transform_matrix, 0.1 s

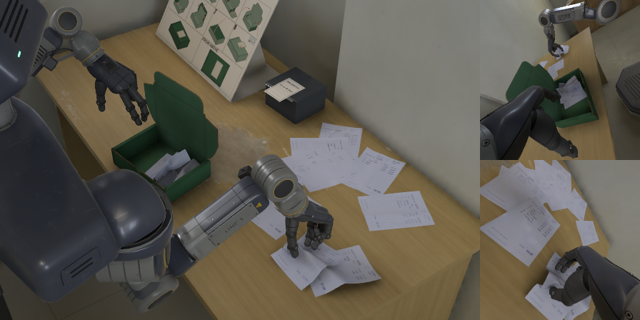R 488 -225 21, -21 -19 -96, 98 -7 -20, 35, tips 15 21 125, 23 70 126, 6 73 126, -10 41 66, -22 40 59. L 445 296 122, 4 -7 -100, -24 97 -8, 96, tips 15 11 123, 24 -103 125, 6 -105 125, -10 -40 66, -22 -39 60. Base. Camera -251 -726 1060, 55 50 -67, 68 -73 0
right matrix: 0.029 0.977 -0.209 0.488 0.979 -0.069 -0.190 -0.225 -0.200 -0.200 -0.959 0.021; gripper: 0.035; thumb: 0.015 0.021 0.125; index: 0.023 0.070 0.126; middle: 0.006 0.073 0.126; ring: -0.010 0.041 0.066; little: -0.022 0.040 0.059
left matrix: -0.969 -0.245 0.045 0.445 -0.247 0.966 -0.072 0.296 -0.026 -0.080 -0.996 0.122; gripper: 0.096; thumb: 0.015 0.011 0.123; index: 0.024 -0.103 0.125; middle: 0.006 -0.105 0.125; ring: -0.010 -0.040 0.066; little: -0.022 -0.039 0.060
base: 0.000 0.000 0.000

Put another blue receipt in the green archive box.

right matrix: 0.025 0.976 -0.217 0.488 0.979 -0.067 -0.190 -0.209 -0.200 -0.208 -0.957 0.019; gripper: 0.036; index: 0.024 0.075 0.126; middle: 0.006 0.072 0.126; little: -0.021 0.040 0.059
left matrix: -0.991 -0.135 0.022 0.450 -0.136 0.990 -0.032 0.277 -0.017 -0.034 -0.999 0.117; index: 0.024 -0.105 0.124; middle: 0.006 -0.106 0.125; little: -0.021 -0.039 0.060
base: 0.000 0.000 0.001
